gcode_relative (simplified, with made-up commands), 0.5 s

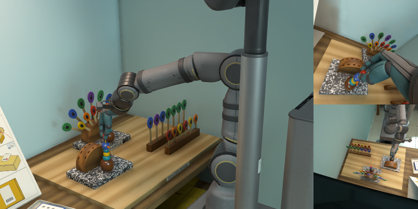R 459 66 163, 10 18 -98, 87 -50 0, 8, tips 13 29 104, 18 49 105, 4 49 106. Base. Camera -407 950 717, 56 -75 -35, -81 -59 -2

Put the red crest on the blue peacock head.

G91 G1 X0.2 Y-0.2 Z-4.0 A0.0 B0.0 C0.0 S0.0
